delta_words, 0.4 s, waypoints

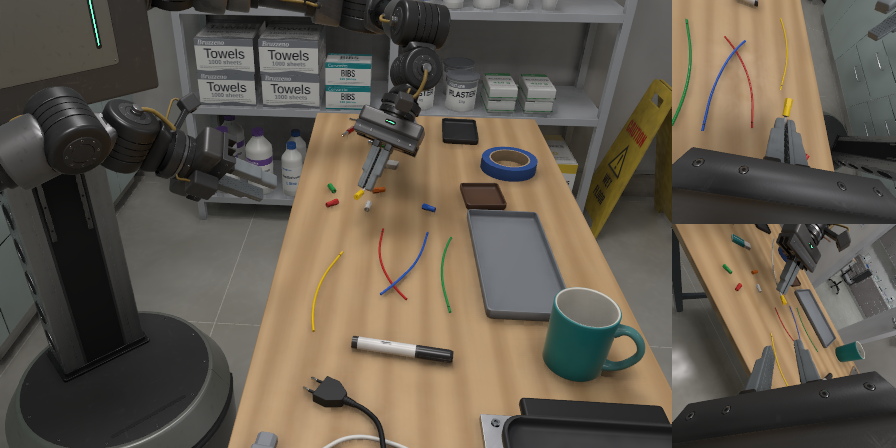R -109 438 786, 79 53 31, 61 -73 -32, 28. L 54 499 912, -40 77 -50, -90 -21 39, 3. Camera 587, 0 54 84, 100 0 0

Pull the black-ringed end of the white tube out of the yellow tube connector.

R right 58 down 26 away 30 tipnear 16 cw 3 tipright 6 L left 27 up 10 near 39 cw 2 tipleft 3 close 2
